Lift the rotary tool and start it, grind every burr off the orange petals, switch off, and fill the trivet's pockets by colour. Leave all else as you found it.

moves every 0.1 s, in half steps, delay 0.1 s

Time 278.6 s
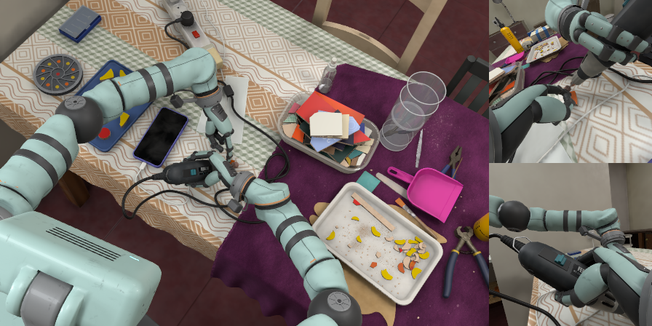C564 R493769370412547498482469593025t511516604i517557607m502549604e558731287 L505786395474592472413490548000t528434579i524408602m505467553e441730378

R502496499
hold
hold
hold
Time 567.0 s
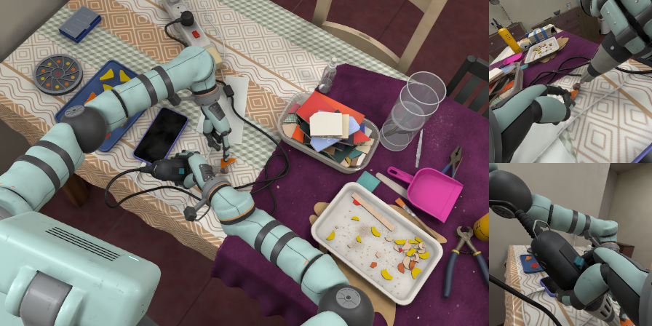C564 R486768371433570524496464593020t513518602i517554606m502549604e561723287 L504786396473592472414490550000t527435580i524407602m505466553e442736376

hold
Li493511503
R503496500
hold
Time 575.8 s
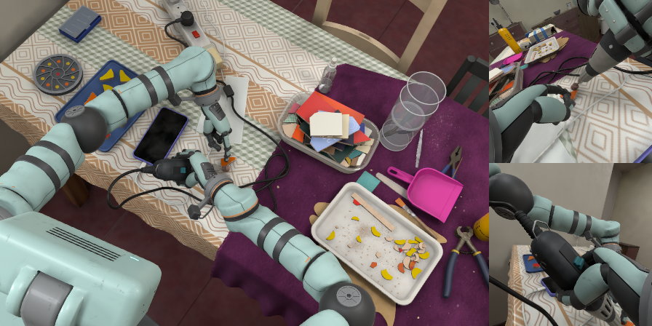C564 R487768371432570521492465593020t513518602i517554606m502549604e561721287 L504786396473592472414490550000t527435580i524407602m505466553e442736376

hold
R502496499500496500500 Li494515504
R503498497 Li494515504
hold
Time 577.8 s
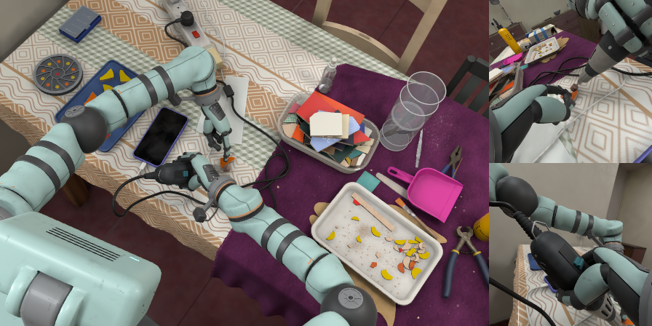C564 R487768370431571517487465593020t512519602i517554606m502548604e562721286 L504786396473592472414490550000t527435580i524409602m505466553e442736376

hold
R501496502
hold
Li493511503
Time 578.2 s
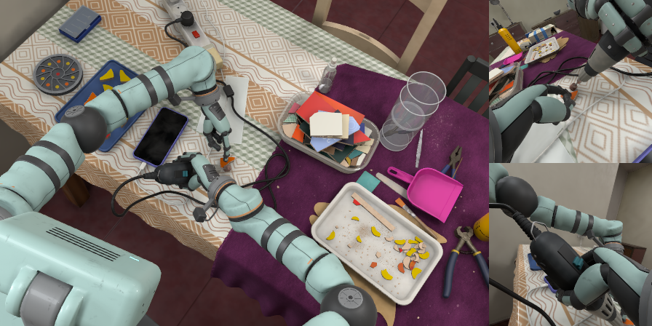C564 R487768370431571517487465593020t512519602i517554606m502548604e562721286 L504786396473592472414490550000t527435580i524408602m505466553e442736376

hold
hold
hold
Li492510503
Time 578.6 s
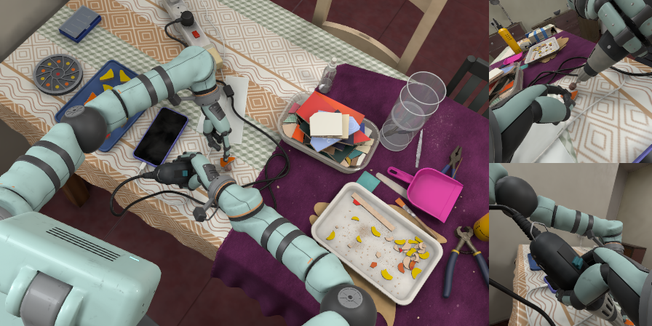C564 R487768370431571517487465593020t512519602i517554606m502548604e562721286 L504786396473592472414490550000t527435580i524408602m505466553e442736376

hold
hold
hold
R501496502500502500500
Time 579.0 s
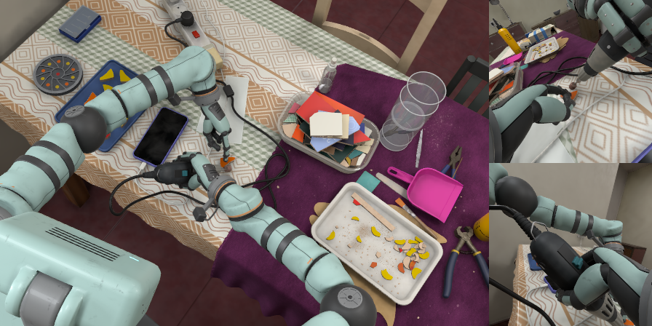C564 R487768370431571517487465593020t512519602i517554606m502548604e562721286 L504786396473592472414490550000t527435580i524408602m505466553e442736376

R500494503
R498494501500502500500
R498496501500504500500
R498496501
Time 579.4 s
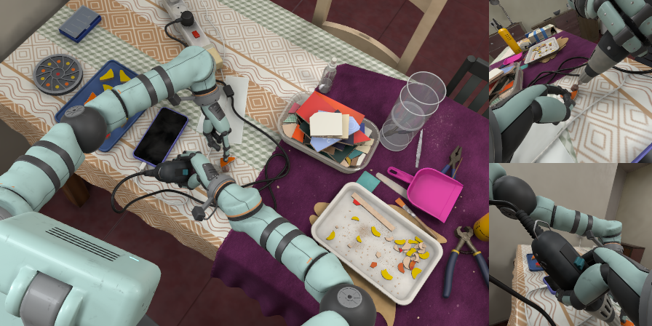C564 R487768370431570518488465593020t513519602i517554606m502548604e562721287 L504786396473592472414490550000t527435580i524408602m505466553e442736376

R498496501500502500500
Li493510502
R501496502
hold
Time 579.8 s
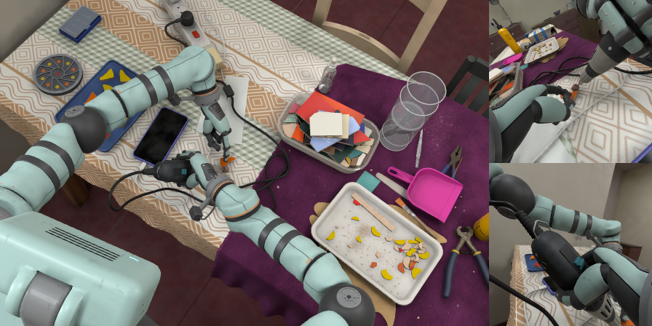C564 R487768371432570520491465593020t512519602i517554606m502548604e561722287 L504786396473592472414490550000t527435580i524408602m505466553e442736376

hold
Li493511503
hold
Li493512503
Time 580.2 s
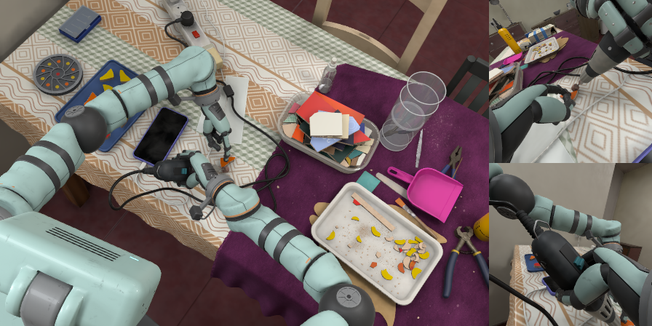C564 R487768371432570520490465593020t513519602i517554606m502548604e561722287 L504786396473592472414490550000t527435580i524408601m505466553e442736376

hold
hold
Li493512504
Li493511504
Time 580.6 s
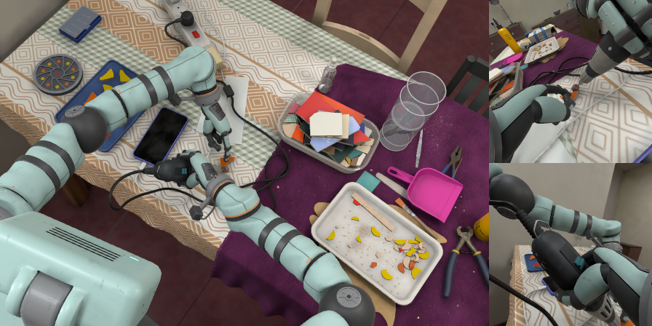C564 R487768371432570520491465593020t513519602i517554606m502548604e561722287 L504786396473592472414490550000t527435580i524408601m505466553e442736376

Li493512504
hold
Li493511503
hold
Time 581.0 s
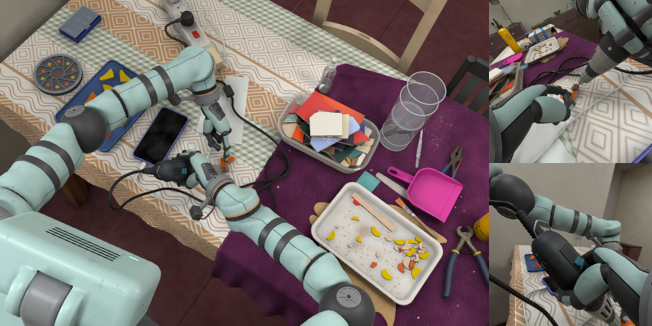C564 R487768371432570520491465593020t513519602i517554606m502548604e561722287 L504786396473592472414490550000t527435580i524408602m505466553e442736376

R501496502
hold
hold
hold
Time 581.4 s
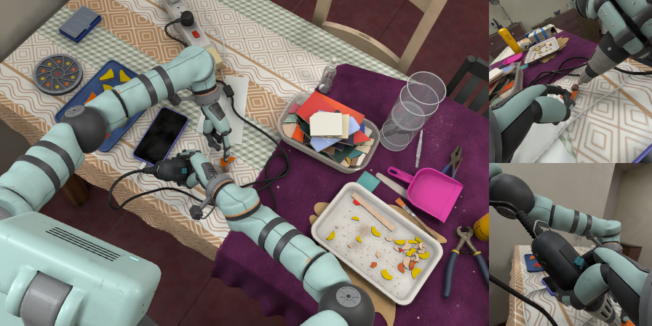C564 R487768371432570520490465593020t513519602i517554606m502548604e561722287 L504786396473592472414490550000t527435580i524408602m505466553e442736376

hold
hold
hold
hold
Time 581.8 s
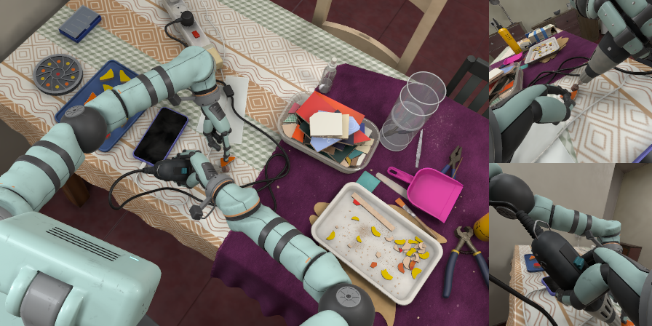C564 R487768371432570520490465593020t513519602i517554606m502548604e561722287 L504786396473592472414490550000t527435580i524407602m505466553e442736376

hold
hold
Li493511502
hold
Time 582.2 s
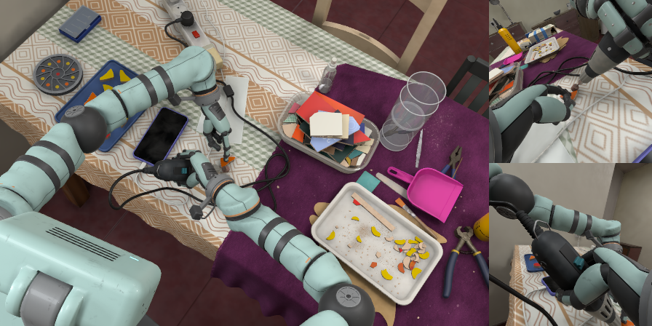C564 R487768371432570520491465593020t513519602i517554606m502548604e561722287 L504786396473592472414490550000t527435580i524407602m505466553e442736376

Li493512502
hold
Li493511503
hold
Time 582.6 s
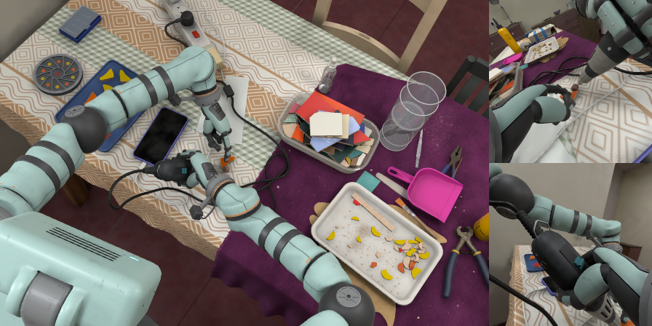C564 R487768371432570520491465593020t513519602i517554606m502548604e561722287 L504786396473592472414490550000t527435580i524407601m505466553e442736376

R502496499
hold
R503496497500498500500 Li493511504
R503496497500496500500
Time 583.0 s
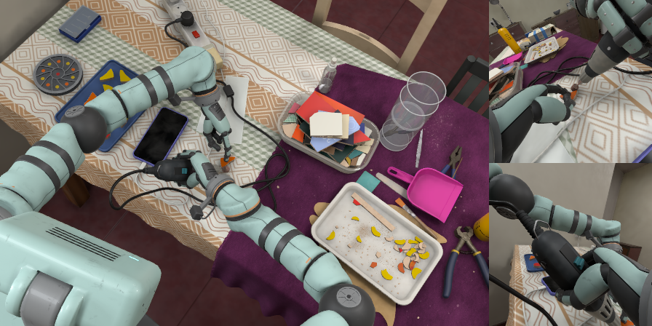C564 R487768371432570520491465593020t513519602i517554606m502548604e561722287 L504786396473592472414490550000t527435580i524407601m505466553e442736376

hold
R500496497500496500500 Li493513504
hold
hold
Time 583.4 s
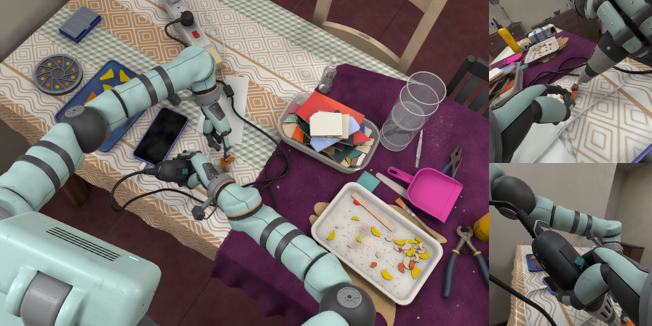C564 R487768371431570518488465593020t513519602i517554606m502548604e562722287 L504786396473592472414490550000t527435580i524407602m505466553e442736376

hold
hold
Li493514504
hold
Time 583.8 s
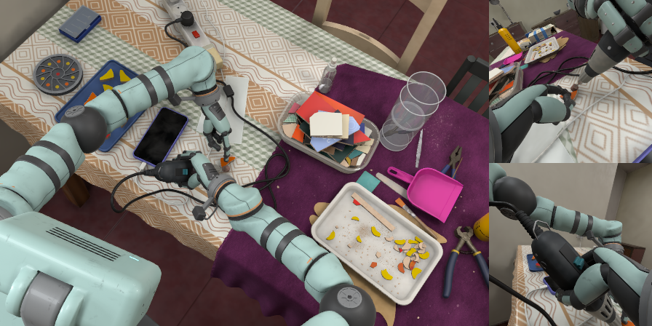C564 R487768370431570518488465593020t513519602i517554606m502548604e562722287 L504786396473592472414490550000t527435580i524407602m505466553e442736376

R503496500
hold
hold
R500496500 Li493513503
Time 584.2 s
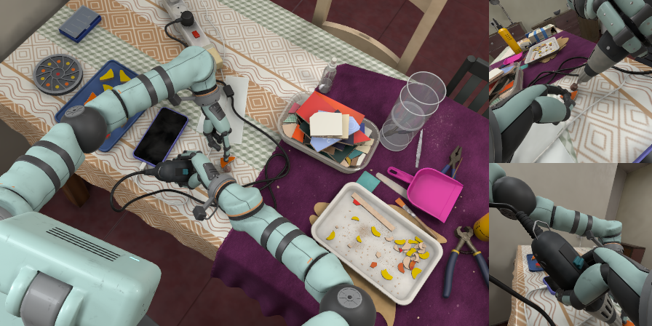C564 R487768370431570518488465593020t513519602i517554606m502548604e562722287 L504786396473592472414490550000t527435580i524408602m505466553e442736376

hold
hold
hold
hold
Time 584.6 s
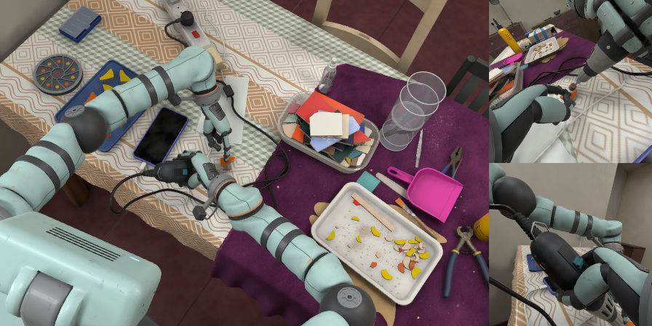C564 R487768371431570518488464593020t512519602i517554606m502548604e562722287 L504786396473592472414490550000t527435580i524408602m505466553e442736376

R501496502
hold
hold
hold
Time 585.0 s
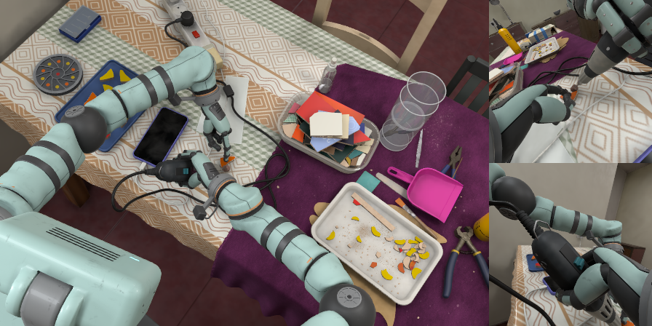C564 R487768371431570518488465593020t513519602i517554606m502548604e562722287 L504786396473592472414490550000t527435580i524408602m505466553e442736376

hold
hold
hold
hold
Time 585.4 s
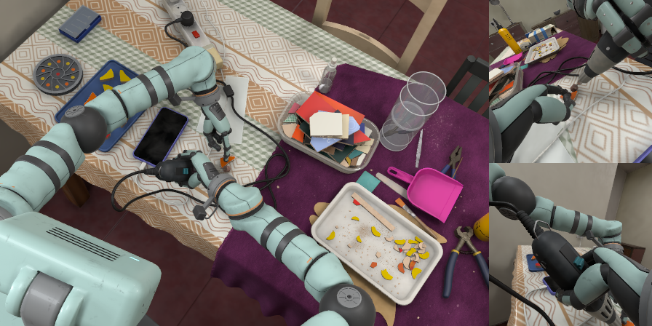C564 R487768371431570518488465593020t512519602i517554606m502548604e562722287 L504786396473592472414490550000t527435580i524408602m505466553e442736376

hold
Li494512503
hold
hold
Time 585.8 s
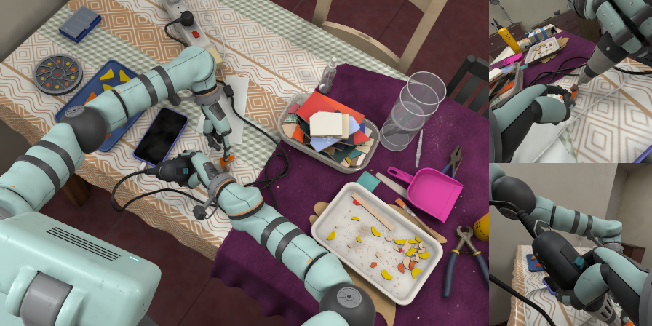C564 R487768371431570518488465593020t513519602i517554606m502548604e562722287 L504786396473592472414490550000t527435580i524408602m505466553e442736376

hold
hold
hold
hold
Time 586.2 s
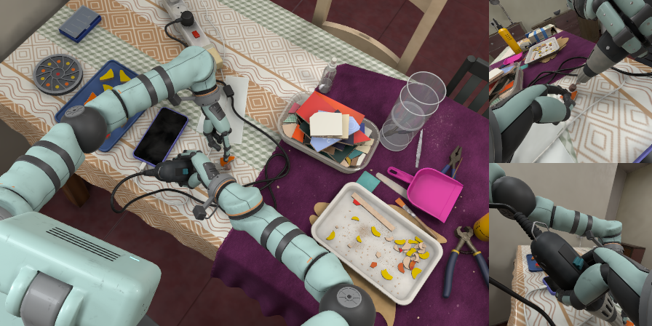C564 R487768371431570518488465593020t512519602i517554606m502548604e562722287 L504786396473592472414490550000t527435580i524408602m505466553e442736376

hold
hold
R502494499499498498500
hold
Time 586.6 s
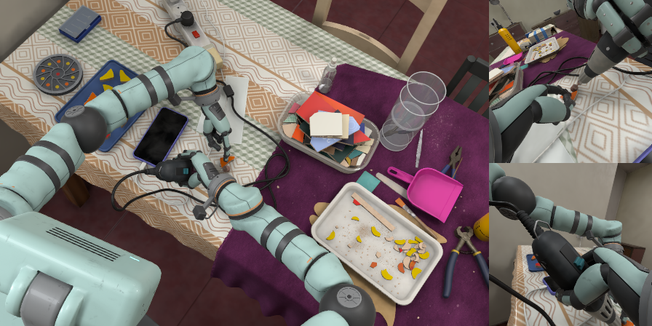C564 R487768371431570518488465593020t513519602i517554606m502548604e562722287 L504786396473592472414490550000t527435580i524408602m505466553e442736376

hold
Li493511503
hold
hold
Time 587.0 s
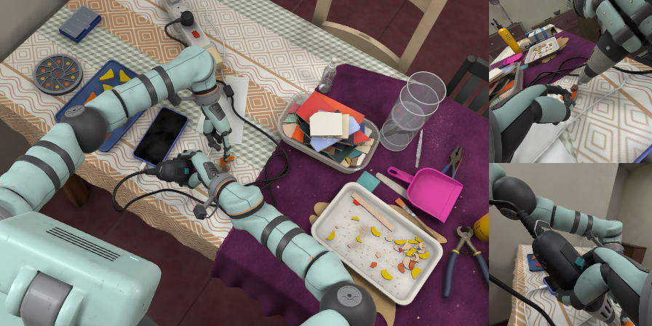C564 R487768371431570517487465593020t513519602i517554606m502548604e562721287 L504786396473592472414490550000t527435580i524408602m505466553e442736376

hold
hold
hold
hold
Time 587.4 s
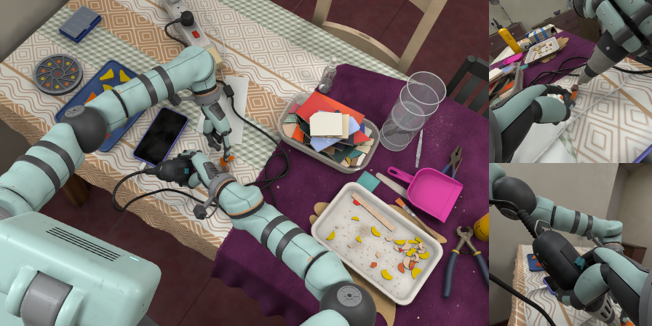C564 R487768371431570517487465593020t513519602i517554606m502548604e562721287 L504786396473592472414490550000t527435580i524408602m505466553e442736376

hold
R503496500
hold
hold
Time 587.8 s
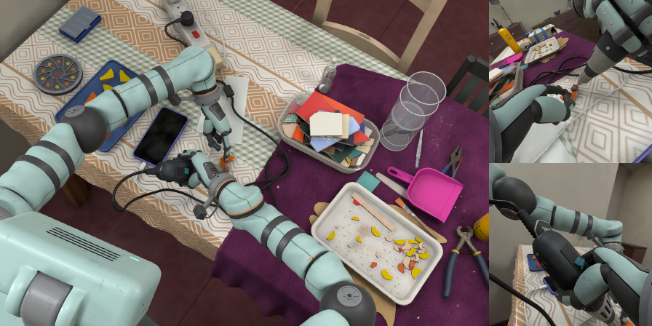C564 R488768371431570517487465593020t513519602i517554606m502548604e562721287 L504786396473592472414490550000t527435580i524408602m505466553e442736376

Li493510503
hold
hold
hold
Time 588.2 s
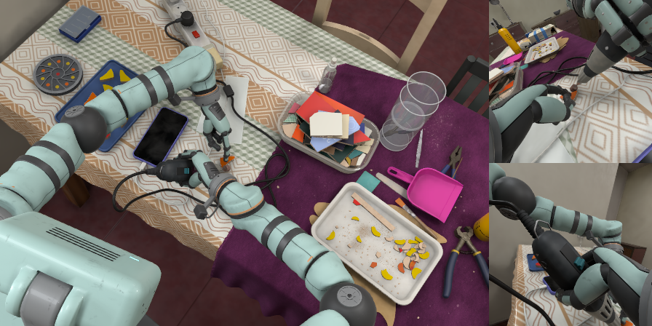C564 R488768371431570517487465593020t513519602i517554606m502548604e562721287 L504786396473592472414490550000t527435580i524408602m505466553e442736376

hold
hold
hold
R501496502 Li493512503
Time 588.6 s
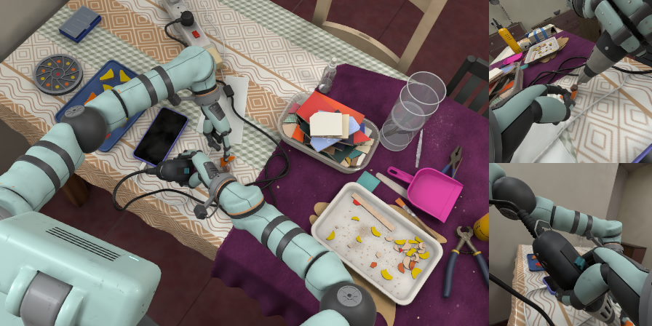C564 R488768371431570517487465593020t513519602i517554606m502548604e562721287 L504786396473592472414490550000t527435580i524407602m505466553e442736376

hold
hold
hold
hold
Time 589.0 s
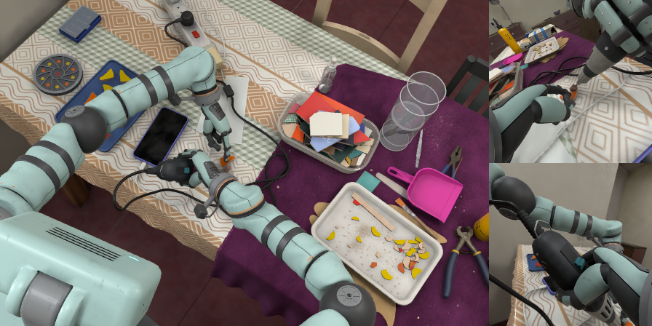C564 R488768371431570517487465593020t513519602i517554606m502548604e561721287 L504786396473592472414490550000t527435580i524407602m505466553e442736376

hold
hold
hold
hold
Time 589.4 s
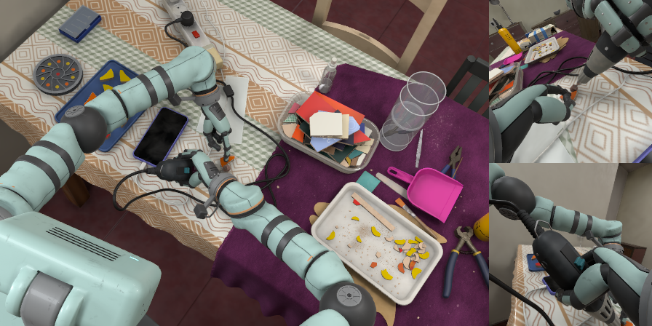C564 R488768371431570517487465593020t513519602i517554606m502548604e561721287 L504786396473592472414490550000t527435580i524408602m505466553e442736376

hold
R500496500502498499500
Li494512504
hold
